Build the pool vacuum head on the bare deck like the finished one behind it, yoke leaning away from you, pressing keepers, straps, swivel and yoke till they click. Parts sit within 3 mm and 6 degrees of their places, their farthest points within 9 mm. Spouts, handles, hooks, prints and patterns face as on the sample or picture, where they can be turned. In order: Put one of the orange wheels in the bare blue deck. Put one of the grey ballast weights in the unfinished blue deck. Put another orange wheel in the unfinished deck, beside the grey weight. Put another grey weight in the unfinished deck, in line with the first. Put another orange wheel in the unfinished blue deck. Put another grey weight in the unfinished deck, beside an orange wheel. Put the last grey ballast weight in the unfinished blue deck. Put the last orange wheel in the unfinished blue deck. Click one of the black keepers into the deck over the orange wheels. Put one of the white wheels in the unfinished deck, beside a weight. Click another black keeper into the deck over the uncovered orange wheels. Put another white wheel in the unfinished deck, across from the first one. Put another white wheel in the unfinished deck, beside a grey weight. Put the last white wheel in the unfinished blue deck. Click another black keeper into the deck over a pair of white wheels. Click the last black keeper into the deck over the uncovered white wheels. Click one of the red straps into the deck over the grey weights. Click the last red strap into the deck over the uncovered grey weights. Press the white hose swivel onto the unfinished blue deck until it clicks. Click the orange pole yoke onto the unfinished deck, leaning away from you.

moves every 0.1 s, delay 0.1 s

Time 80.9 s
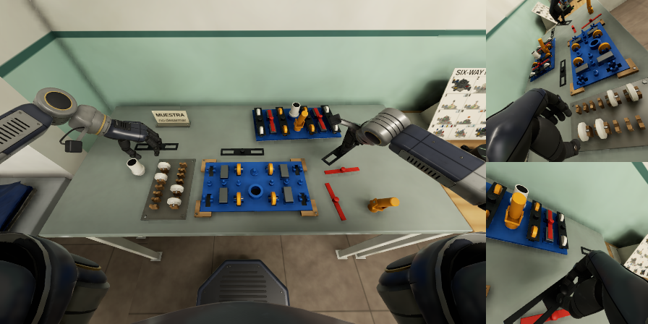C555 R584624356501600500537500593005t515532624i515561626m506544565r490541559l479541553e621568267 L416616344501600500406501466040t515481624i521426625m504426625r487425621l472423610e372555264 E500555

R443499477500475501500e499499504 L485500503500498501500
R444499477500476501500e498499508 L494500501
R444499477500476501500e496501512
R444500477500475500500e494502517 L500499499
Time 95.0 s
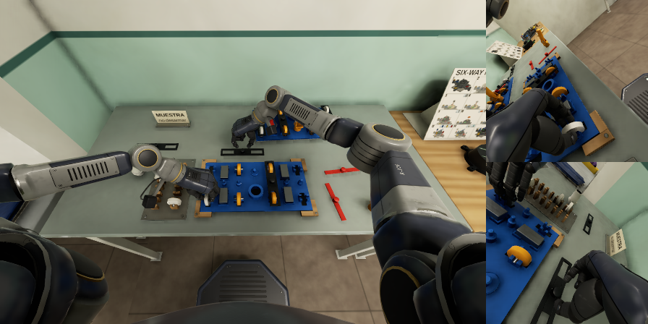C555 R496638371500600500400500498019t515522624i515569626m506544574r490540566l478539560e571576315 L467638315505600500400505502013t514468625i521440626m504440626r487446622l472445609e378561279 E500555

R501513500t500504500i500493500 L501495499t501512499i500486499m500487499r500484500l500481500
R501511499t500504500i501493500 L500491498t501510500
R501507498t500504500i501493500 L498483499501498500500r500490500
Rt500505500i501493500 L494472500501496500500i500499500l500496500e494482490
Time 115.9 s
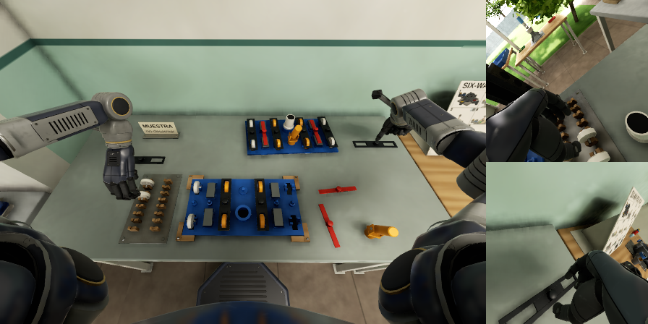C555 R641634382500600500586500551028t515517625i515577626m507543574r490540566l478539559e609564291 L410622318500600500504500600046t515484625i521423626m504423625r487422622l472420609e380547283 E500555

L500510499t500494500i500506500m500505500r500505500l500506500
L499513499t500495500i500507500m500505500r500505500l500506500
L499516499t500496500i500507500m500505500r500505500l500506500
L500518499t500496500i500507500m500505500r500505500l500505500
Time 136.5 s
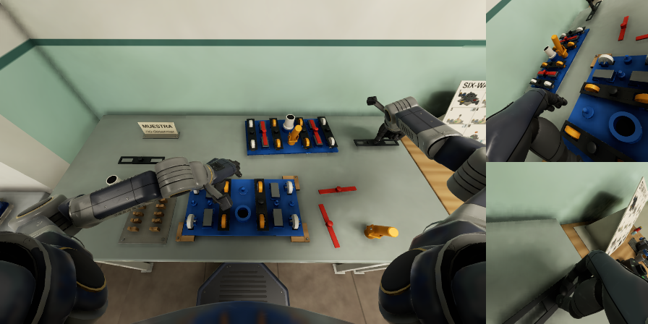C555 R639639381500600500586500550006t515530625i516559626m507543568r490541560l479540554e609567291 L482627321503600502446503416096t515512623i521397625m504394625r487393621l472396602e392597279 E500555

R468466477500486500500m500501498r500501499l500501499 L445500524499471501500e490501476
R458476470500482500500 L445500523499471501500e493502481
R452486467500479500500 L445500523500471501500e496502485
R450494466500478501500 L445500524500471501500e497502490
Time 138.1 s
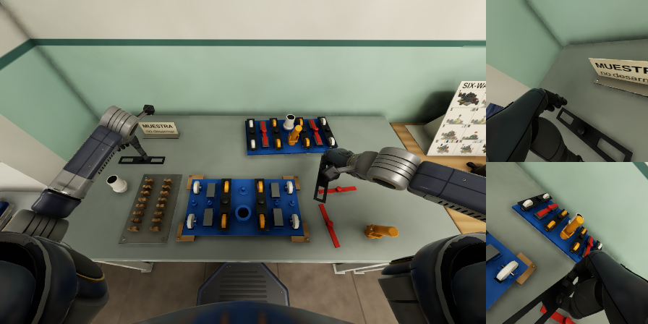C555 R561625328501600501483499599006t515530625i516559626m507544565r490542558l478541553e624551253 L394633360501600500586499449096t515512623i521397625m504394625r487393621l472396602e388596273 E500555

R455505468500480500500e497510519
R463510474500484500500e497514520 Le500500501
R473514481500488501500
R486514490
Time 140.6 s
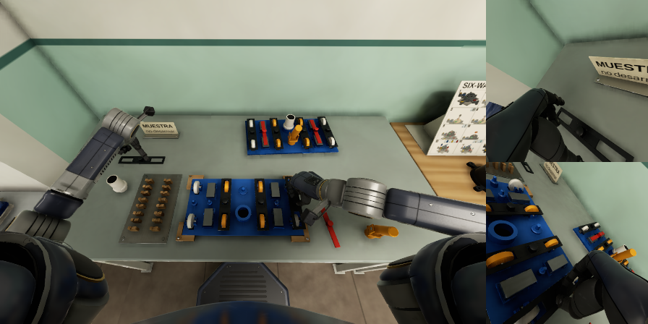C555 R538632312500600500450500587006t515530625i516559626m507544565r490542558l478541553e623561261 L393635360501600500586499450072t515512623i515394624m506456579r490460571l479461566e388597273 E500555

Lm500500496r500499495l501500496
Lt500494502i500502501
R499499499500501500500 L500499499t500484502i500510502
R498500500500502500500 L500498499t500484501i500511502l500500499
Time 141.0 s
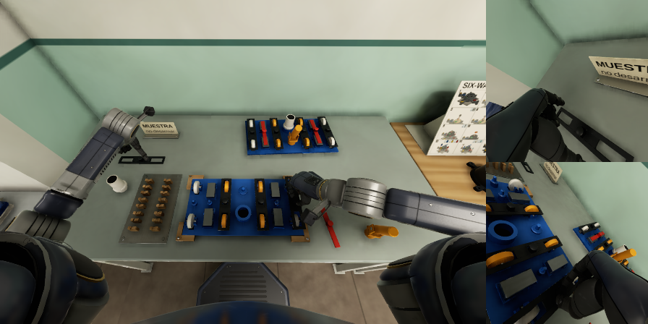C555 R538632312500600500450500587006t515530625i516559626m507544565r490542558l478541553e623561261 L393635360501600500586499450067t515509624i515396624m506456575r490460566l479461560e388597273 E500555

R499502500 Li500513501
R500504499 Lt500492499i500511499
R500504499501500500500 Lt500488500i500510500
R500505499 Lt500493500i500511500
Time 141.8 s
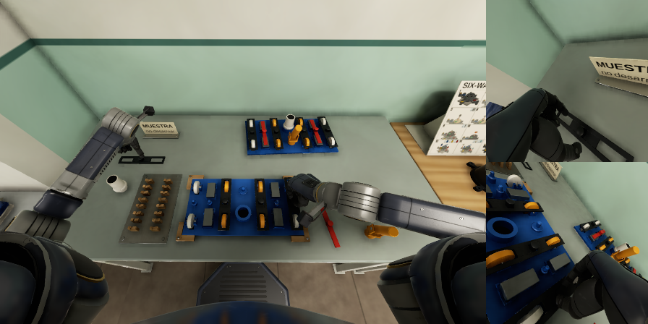C555 R538636312500600501452499587006t515530625i516559626m507544565r490542558l478541553e623566261 L393634360501600500586499450032t515485624i515421626m506456575r490460566l479461560e388597273 E500555

R500505499 Lt500496499i500506499m500500498r500500499l500500499
R500505499 Lt500499500i500502500m500500499r500501500l500499500
R500505499 Lt500494500i500505500m500500499r500500499l500500499
R500508499 Lt500500501i500498500m500500501r500500501l500500501
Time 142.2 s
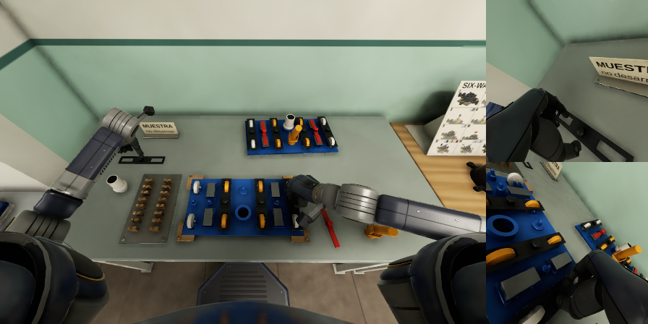C555 R538637312500600501451499587006t515530624i516558626m507544565r490542558l478541553e622568261 L393634360501600500586499450027t515483624i515425625m506456573r490460565l479461559e388597274 E500555

R500510499 Lt500501500
R501512499
R501514499
R501516499
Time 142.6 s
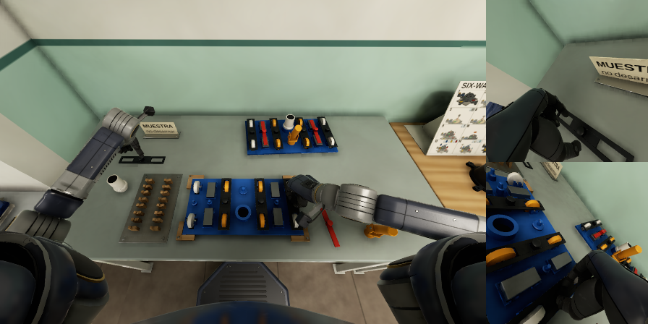C555 R538638313500600502451499587007t514529624i516558625m507544565r490542558l478541553e622568261 L393635360501600500586499450028t515483624i515423625m506456574r490460566l478461560e388597274 E500555

R501518499
R501500500
R501500499
L500499500
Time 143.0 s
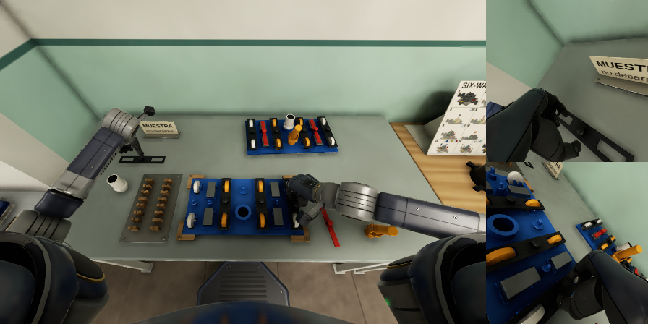C555 R538637313501600500451500587007t515530624i516558625m507544565r490542558l478541553e622567262 L393635360501600500586499450028t515483624i515423625m506456574r490460566l478461560e388597274 E500555

hold
hold
hold
R500500499
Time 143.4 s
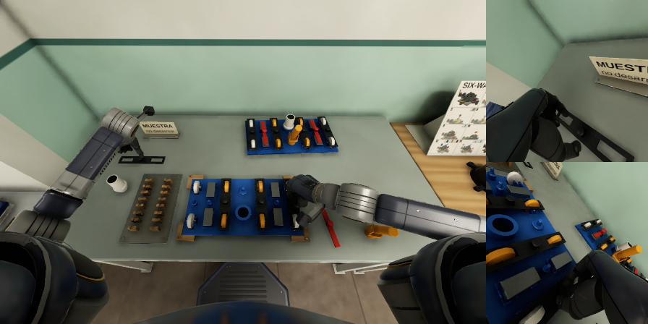C555 R538637313500600501452499587006t515530624i516558625m507544565r490542558l478541553e622568261 L393634360501600500586499450028t515483624i515423625m506456574r490460566l478461560e388597274 E500555

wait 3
Rt500505499i501495499 L501502499t500495500i500504500
Rt500502500i500499500 L501505499
R500500498t500499500i500501500 L501509499t500495500i500504500
R500499498t500498500i499502500 L501512499500500501500t500496500i500504500
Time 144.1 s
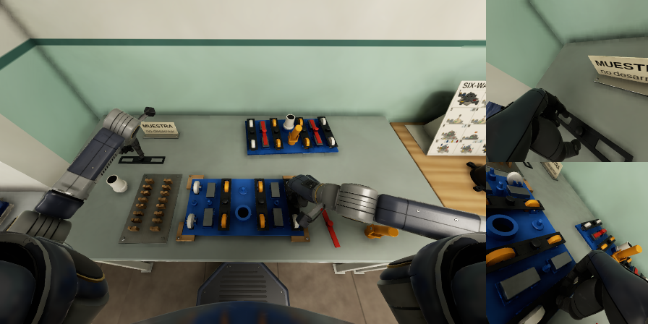C555 R538637312500600501452499587007t514529625i516558626m507544565r490542558l478541553e622568261 L394636360501600500586499450024t515480624i515426625m506456574r490460566l478461560e389597273 E500555

R500495499t500496500i499503500 L500514499t500496500i500504500
R501489499t500495500i499505500 L500514499t500496500i500504500
R501478499t501488500i500514500m500500502r500500502l500499502 L500512499t500496500i500504500
R501468501t501490500i500515500l501498503 L500509499t500496500i500504500
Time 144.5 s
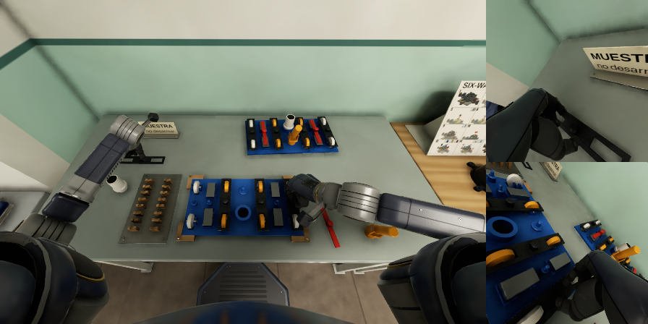C555 R538635312500600501452499587013t514526625i515562626m507544565r490542558l478541553e623566261 L394642360500600500586500450017t515475624i516430625m506456574r490460566l478461560e390600272 E500555

R503459505t501494500m500498505r500497504l501498503 L500505499t500496500i500504500
R507452509t500499500m499499507r500498504l501499503 Lt500496500i500504500
R512452519l500500502e495447492 Lt500496500i500504500
R517458528499500500500r500500502l500500502e497469490 Lt500496500i500505500
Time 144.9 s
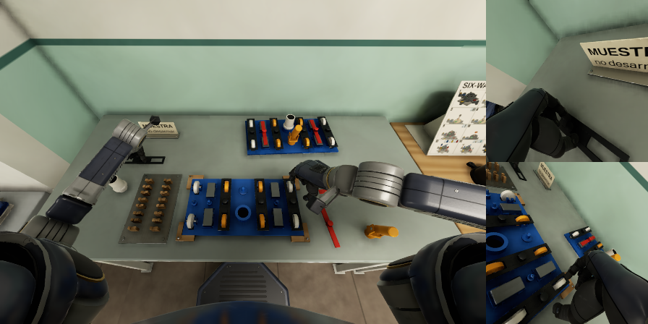C555 R540618315500600501452499587028t515516625i515577626m507543571r490539563l479539557e623548261 L394644360500600500586500450010t515471624i516434625m506456574r490460566l478461560e391601272 E500555

R523470538r500500502e499490495 Lt500496500i500505500
R528483544m500500501l500500502e500500503 L501499499t499498500i500505500
R529493546r500501501e500508511 L501495499t500498499i500503499
R528498544e499513516 L501488499t500493498i501506498m500500498r500500498l500500498
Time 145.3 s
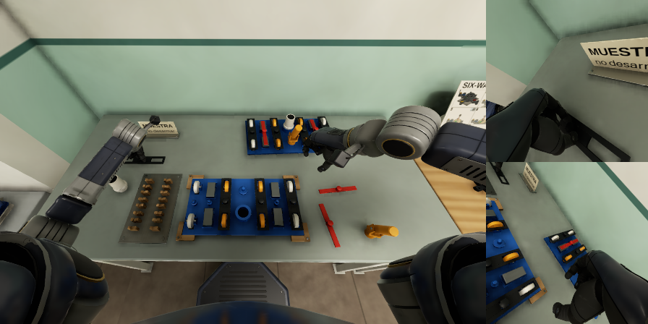C555 R550604331501600500452500587028t515517625i515577626m506543574r490539565l479538559e622539259 L394644360500600500586500450006t515468625i515438626m506456574r490460566l478461560e391601272 E500555

R524500537e499511515 L502477497500502500500t501492498i501506498m500500497r500500497l501500497
R519500529e498508513 L507468494500506500500t501492498i501506498m500500497r500500497e491489500
R513500519e498506510 L518465485500513500500m500500497r500500497l501499497e489491492
R508499510e499504507 L529468475500521500500m500500497r500500497e488494483
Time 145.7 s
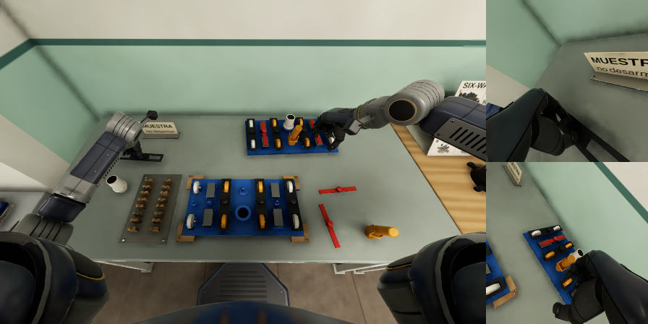C555 R560603348500600500452500587028t515517625i515577626m506543574r490540566l479539560e622544264 L395635359500600500584500446005t515468624i516439625m506456572r490460564l479461557e388598272 E500555

R504499504e499502503 L537477469500527500500i501507498m500500497r500500497l500500498e490499476
Re500501502 L542487466500531499500m500500497r500499497l500500498e493503472
L544495465499532499500e496504471
L544499465499532500500m500500497l500499498e497503472
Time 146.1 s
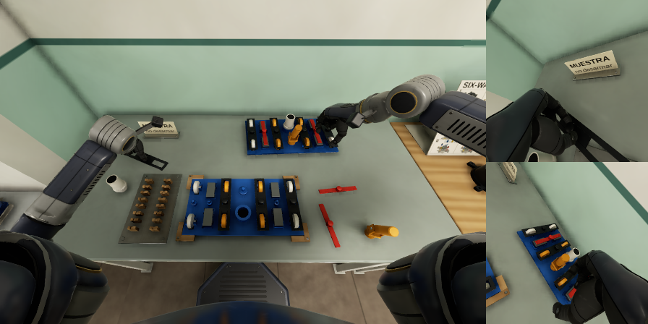C555 R562603352500600500452500587028t515517625i515577626m506543574r490540566l479539560e621545266 L411624347500600500558500418005t515467624i516439625m506456568r490460560l479460554e384597262 E500555

L545500465500533499500e497502473
L545500465500533499500r499499499e497500476
L544500465500532499500e497497480
L544501466499532499500e495494485
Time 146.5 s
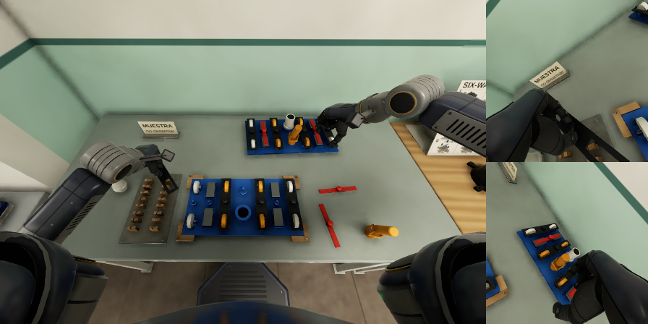C555 R562603352500600500452500587028t515517625i515577626m506543574r490540566l479539560e621545266 L430624332499600500512500401005t515467624i516439625m506456565r490459559l479459553e383598250 E500555

L543503466499531500500e495494491
L540505468500530500500e496494494
L533510474500525499500e497496495
L524514480500518499500e499498496
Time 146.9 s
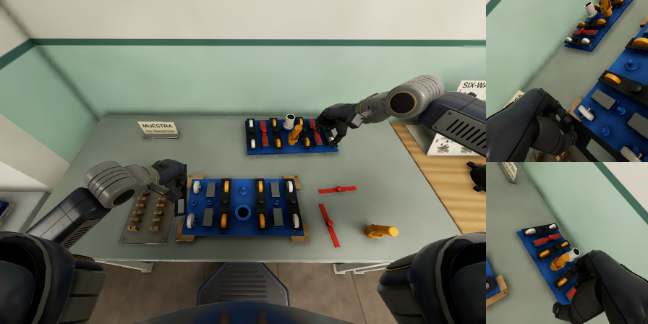C555 R562603352501600500452500587028t515517625i515577626m506543574r490540566l479539560e621545267 L447625319499600500471500404005t515467624i516439625m506456565r490458558l478459553e381595245 E500555

L513514489500509499500e501500496
L504511496500503499500e502501495
L500507499
hold
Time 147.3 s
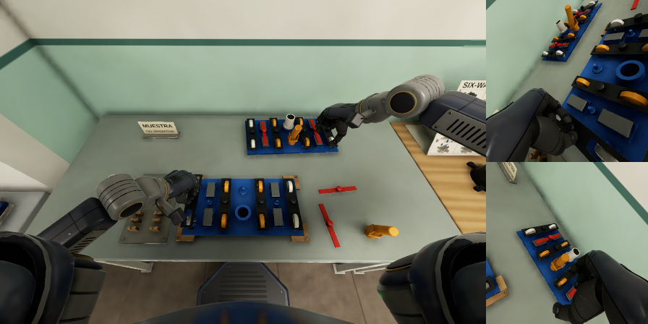C555 R562603352501600500452500587028t515517625i515577626m506543574r490540566l479539560e621545267 L456631312500600500450500413005t515467624i516439625m506456565r490458558l478459553e381595243 E500555

hold
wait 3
R499499499 L499500499
hold
L499500499
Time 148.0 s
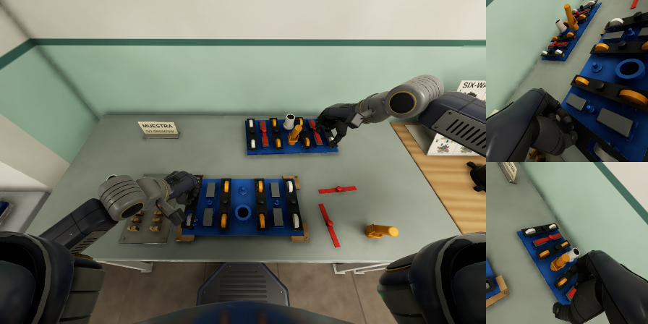C555 R562603352500600500452500588028t515517625i515577626m506543574r490540566l479539560e621545267 L456632312500600500450500413005t515467624i516439625m506456565r490458558l478459553e381595242 E500555

hold
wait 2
L500499499499497500500
L500499498499495500500
L501502498
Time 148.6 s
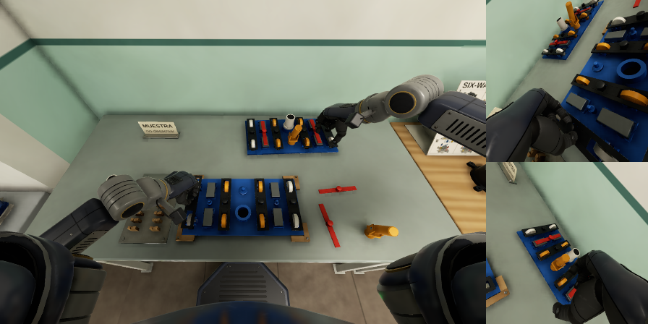C555 R562603352501600500452500587028t515517625i515577626m506543574r490540566l479539560e621545267 L456632312500600499453500412005t515467624i516439625m506456565r490458558l478459553e381596243 E500555

L500504498499499501500
L499505499
L500505499500500500500
L500505499
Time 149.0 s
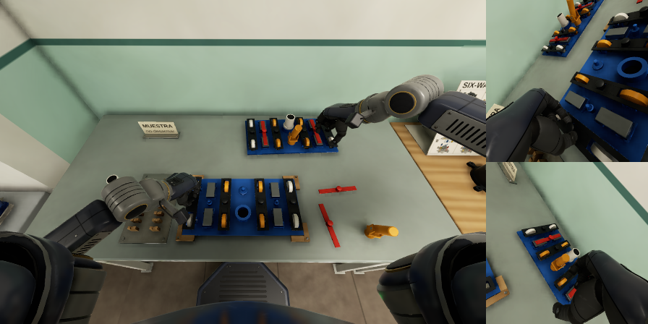C555 R562603352501600500452500587028t515517625i515577626m506543574r490540566l479539560e621545267 L456634312500600498454498411005t515467624i516439625m506456565r490458558l478459553e382597243 E500555

L500505499
L500505499
L500505499
L500505499t502493498
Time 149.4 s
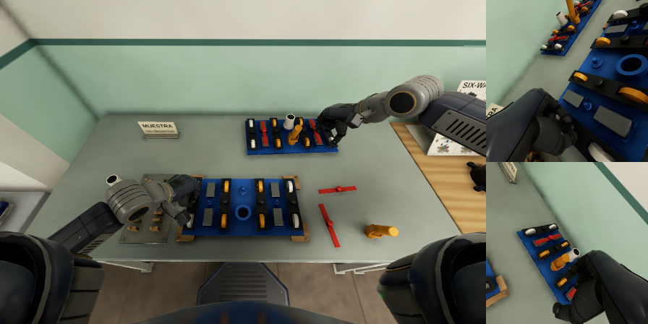C555 R562603352501600500452500587028t515517625i515577626m506543574r490540566l479539560e621545267 L456636312500600499454499411005t515467624i516439625m506456565r490458558l478459553e382597242 E500555

L500505499
L500506498
L500508498
L500510498
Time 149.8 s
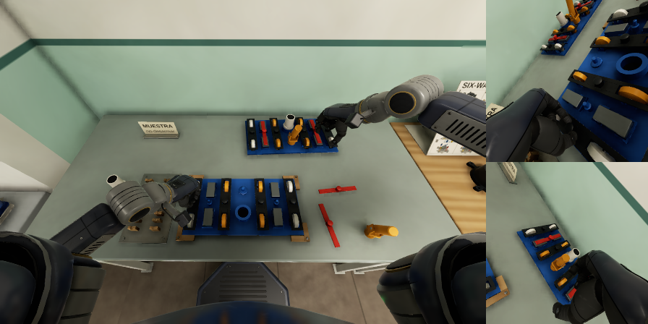C555 R562603352501600500452500587028t515517625i515577626m506543574r490540566l479539560e621545267 L456637312500600500454500411005t515468624i516439625m506456565r490458558l478459553e383598241 E500555

L499512498t501493498
L499514498
L499516498
L499518498
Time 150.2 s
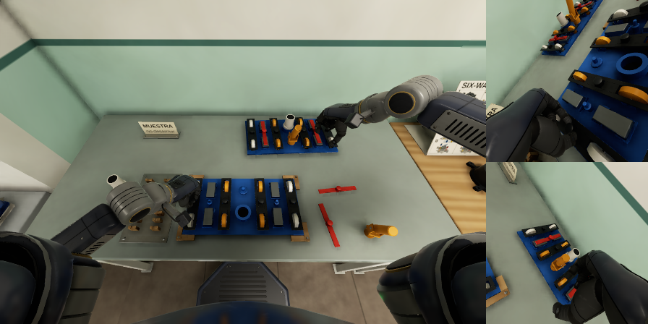C555 R562603352501600500452500588028t515517625i515577626m506543574r490540566l479539560e621545268 L456638313500600500454500411005t515468624i516440625m506456565r490458558l478459553e383598241 E500555

L499500500500500500500
L499500499499500500500
hold
hold
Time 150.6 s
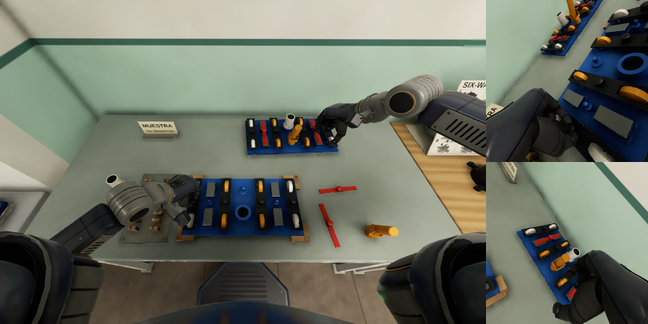C555 R562603352501600500452500587028t515517625i515577626m506543574r490540566l479539560e621545267 L456637312501600500454500411005t515469624i516440625m506456565r490458558l478459553e383598240 E500555

hold
hold
L500500499
hold
hold
R500500499
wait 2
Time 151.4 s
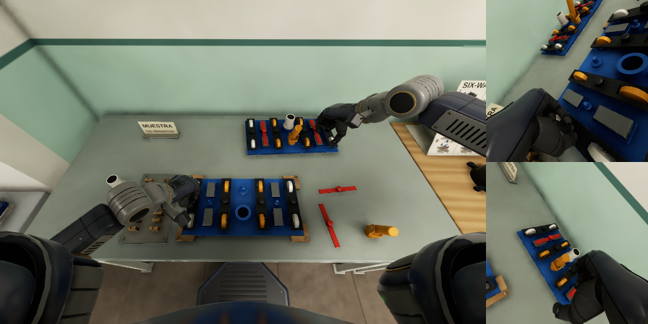C555 R562603352501600500452500587028t515517625i515577626m506543574r490540566l479539560e621545267 L456637312500600500454500411005t515468624i516440625m506456565r490458558l478459553e383598240 E500555

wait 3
R503501500500503500500t500497500i500503500 Lt500496499i500503499
R507502501500507500500 L500500498499500501500t500499500i500501500
R513505502500513500500 Lt500501500i500499500
R519509504500519500500 L500499498t500503500i500498500
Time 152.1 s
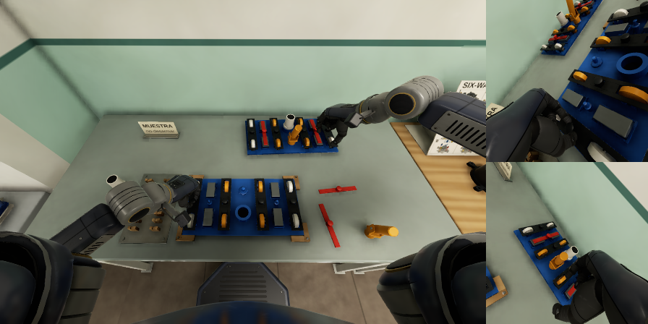C555 R563604352500600500455500589030t515516625i515579626m506543574r490540566l479539560e621544266 L456637312500600500454500411006t515468624i516439625m506456565r490458558l478459553e383598241 E500555

R526511506500525500500e498491500 L500495498t500504500i500496500
R532513507500530500500e498491501 L499489500t500507500i500493500m500500502r500500502l500501501
R534514508501533500500e498496505 L497478504500499500500t501515500i500485500r500501504l501502503
R534515508501534500500e498502509 L494471510500497500500t501521500i500479500m500500502r500501504l501502503
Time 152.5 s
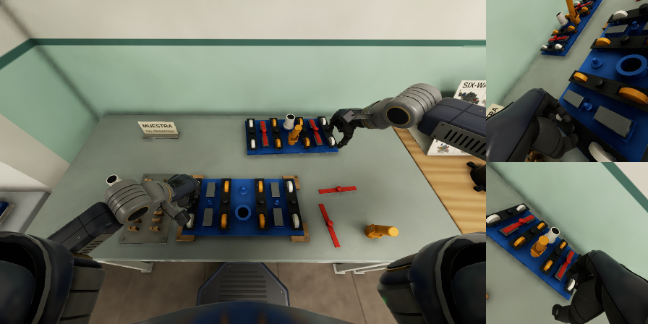C555 R575609355500600499491501600032t515514625i515580626m506543574r490540566l479539560e621541266 L456635312500600499454499411013t514473624i516434625m506456566r490459559l478459553e382597242 E500555

R535515508500534500500e497506513 L486471524500494500500t500525500i499475500m500500506r500501505l501502503
R535515509500534500500e496508516 L478476538500491500500t500525499i500476499m500500506r500501503l500500502
R534514509500534499500e495510519 L473484547500489500500t500520499i500481498m500500505r500500502l500500502
R534514508500534499500e494511521 L471492551500487500500r500500502
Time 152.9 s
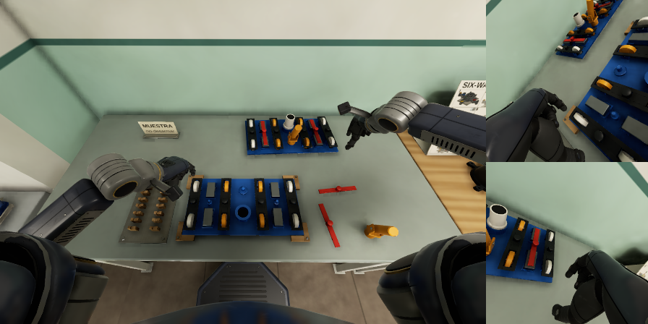C555 R590616360500600500542500591032t515514625i515580626m506543574r490540566l479539560e620543270 L450623322500600499462499407056t515501625i515404626m506456572r490460564l479462557e380594253 E500555

R534514508500534500500e493513522 L470497552501487500500t500505499l501500502
R534515508500534500500e491514524 L470499551501487501500m500500501
R534515507500533500500e489514525 L470500550501487501500l500499501
R532514507501532499500e488514524 L471501549501488501500
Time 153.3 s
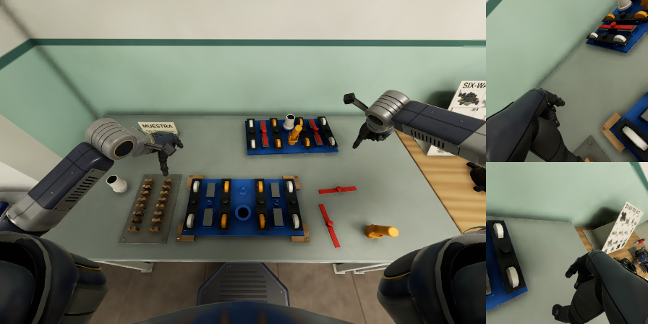C555 R604622363500600500578500563032t515514625i515580626m506543574r490540566l479539560e617549279 L439621342500600498478498402071t515512623i515396624m506456574r490460566l479462559e381591264 E500555

R527511506500528499500e488515522 L475501542501489501500
R522508505500522500500e489512518 L480500533501491501500
R515506503500515500500e491507513 L486500521501494501500
R509504501500508499500 L492500511501497500500
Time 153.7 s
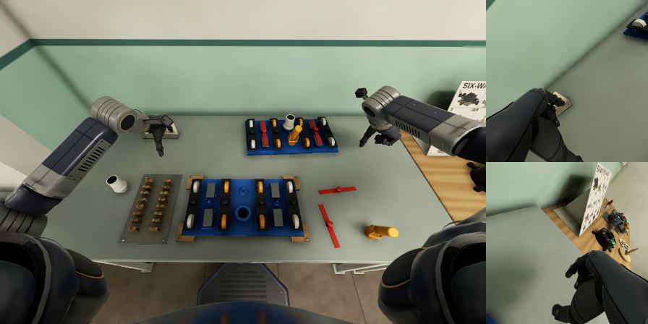C555 R617628366500600500598500522032t515514625i515580626m506543574r490540566l479539560e612555288 L427621362500600498496498400071t515513623i515396624m506456574r490460566l478461559e383587274 E500555

R504500499500504499500 L496499504
hold
L500500499
hold
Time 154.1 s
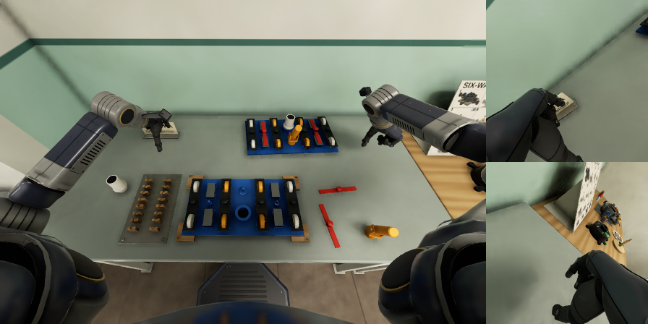C555 R621629367500600500599500510032t515514625i515580626m506543574r490540566l479539560e611555290 L424621367500600498500498400071t515513623i515396624m506456574r490460566l478461559e383587276 E500555

hold
hold
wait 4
Lm500500503
Li503498500m499496520r500503509l501501504
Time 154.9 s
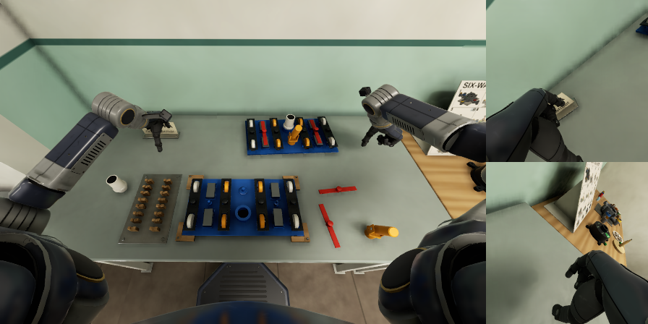C555 R621629367500600500599500511032t515514625i515580626m506543574r490540566l479539560e611555290 L424621367500600499500499400071t515513623i515396624m506456574r490460566l478461559e383587276 E500555

Li505498500m498475542r499495534l501501523
Li505499500m498451544r497461553l498480544
Lm499444527r497436542l491445540
Lm500468508r498446518l492441519
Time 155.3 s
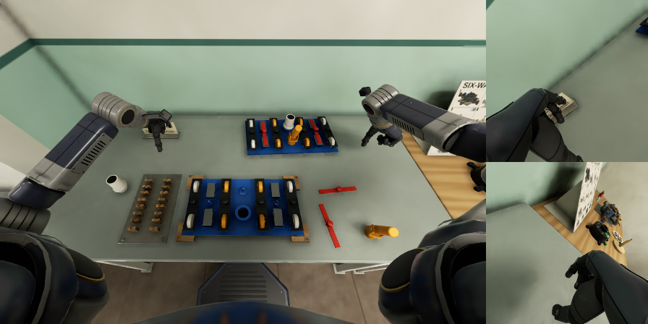C555 R621629367500600500599500511032t515514625i515580626m506543574r490540566l479539560e611555290 L424621367500600499500499400090t515513623i520395624m504421623r487440615l478452598e383587276 E500555

Lm500483500r501472502l496462499
Lr501487498l501484494
Ll501493496
Lm500498500l500496498 B498502500
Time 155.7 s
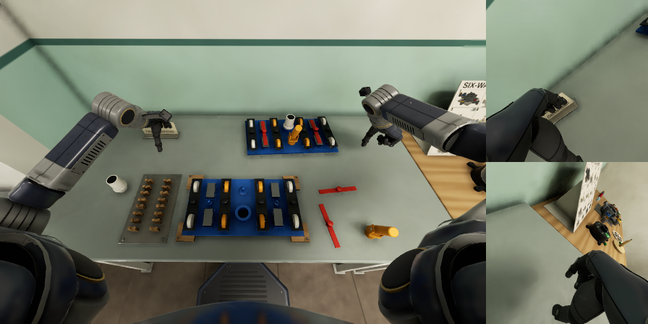C555 R621629367500600500599500511032t515514625i515580626m506543574r490540566l479539560e611555290 L424621367500600499500499400096t515513623i521396625m504395625r488395622l472400604e383587276 E500555

B492508500
B482517500
R497496497501500500500 B472526500
Ll500499500 B464533500
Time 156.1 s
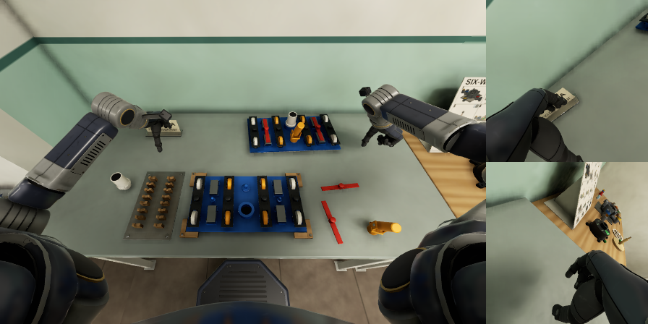C556 R620630366500600499599500511032t515514625i515580626m506543574r490540566l479539560e610555289 L423621366499600498500498400096t515513623i521396625m504394625r488393621l472397603e383587275 E500555

R497496496 B459538500
Ll500499499 B457541499
B457541499
B459538500
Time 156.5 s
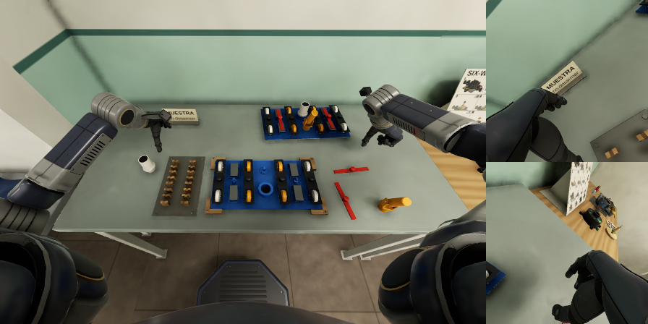C555 R621629367500600500599500511032t515514625i515580626m506543574r490540566l479539560e611555290 L424621367500600499500499400096t515513623i521396625m504394625r488393621l472396603e383587276 E500555

Ll500501501 B464533500
B472527500
Ll500501501 B481519500
Ll500499499 B490509500
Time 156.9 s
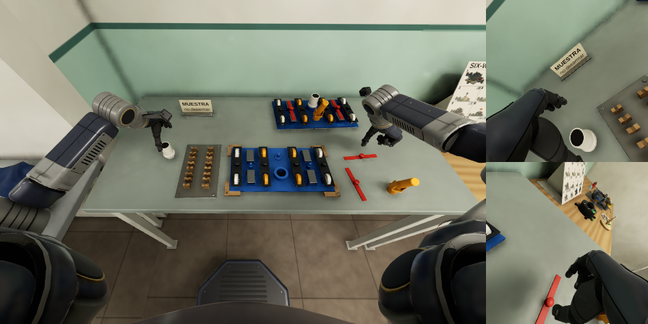C555 R621629368500600500599500510032t515514625i515580626m506543574r490540566l479539560e613556292 L424621368500600499500499400096t515513623i521396625m504394625r488393621l472397603e385587279 E500555

hold
hold
hold
hold
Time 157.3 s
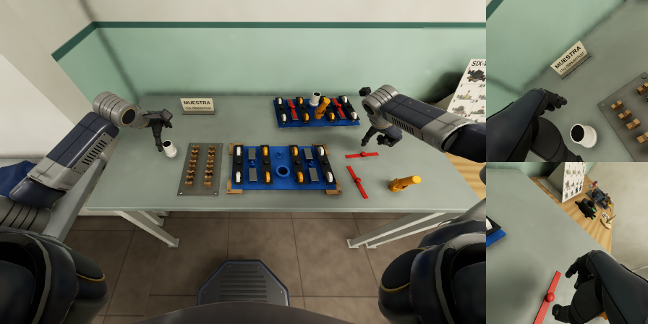C555 R621630367500600500599500511032t515514625i515580626m506543574r490540566l479539560e610556290 L424621368500600498500498400096t515512623i521396625m504394625r488393621l473399604e383587276 E500555

hold
hold
hold
hold
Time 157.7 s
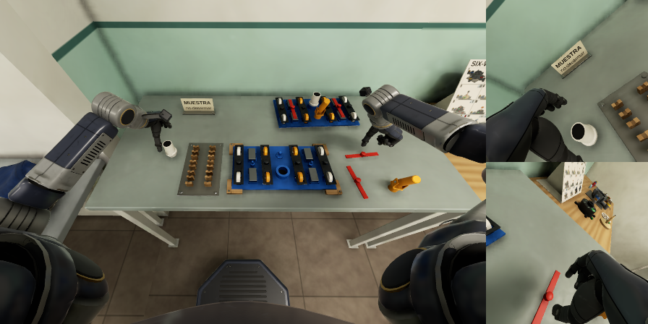C555 R621629367500600500599500511032t515514625i515580626m506543574r490540566l479539560e611555290 L424621367500600499500499400096t515512623i521396625m504394625r488393621l473399604e384587276 E500555

hold
hold
hold
hold
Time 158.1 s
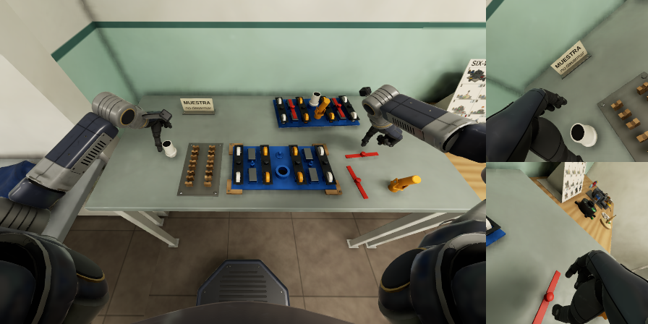C555 R621629367500600500599500511032t515514625i515580626m506543574r490540566l479539560e611555290 L424621367500600499500499400096t515512623i521396625m504394625r488393621l473399604e383587276 E500555

R500501498t500506500i500495500
R500505498
R499510498t500506500i500494500
R498513498t500505500i500494500
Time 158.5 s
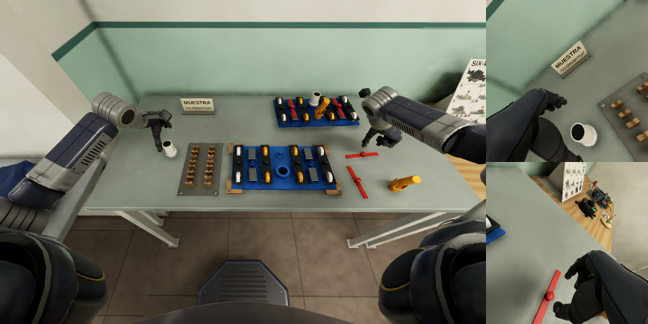C555 R621631367500600500599500511025t515519625i515576626m506543574r490540566l479539560e611556290 L424621367500600499500499400096t515512623i521396625m504394625r488393621l473399604e383587276 E500555

R498516498500499500500t500504500i500493500
R499517498t500504500i500493500
R499518498t500505500i500493500
R500516499t500505500i500493500
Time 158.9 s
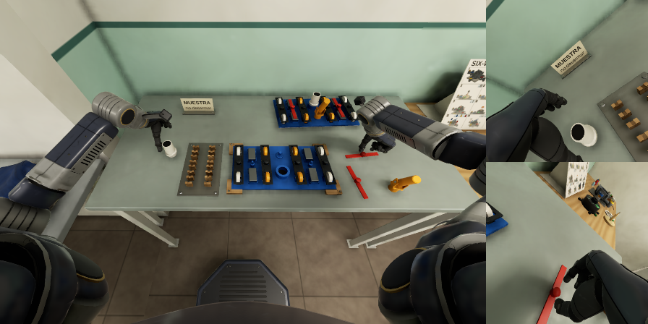C555 R620638366500600500599500511017t515524625i515568626m506543574r490540566l479539560e610560290 L424621367500600499500499400096t515512623i521396625m504394625r488393621l473398604e383587276 E500555

R500513499t500505500i500493500e496506505
R500509499t500506500i501492500
R500504499t500505499i501492499
Rt500502499i500496499
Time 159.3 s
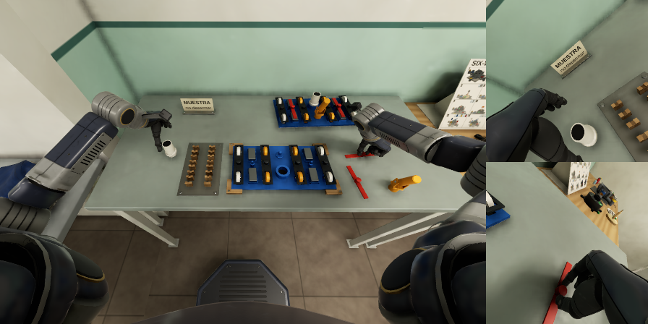C555 R621644366500600500599500511007t515530625i516560626m506543574r490540566l479539560e609563291 L424621367500600499500499400096t515512623i521396625m504394625r488393621l472398604e383587276 E500555

Rt500506498i500493497m500500499r500500499l500501499
Rt501508498i501492497m500500497r500500497l501500497
R500500499i501493498l501500497
R500499499m500500497r500500497l501500497
R500494499m500500497r500500497l500500498
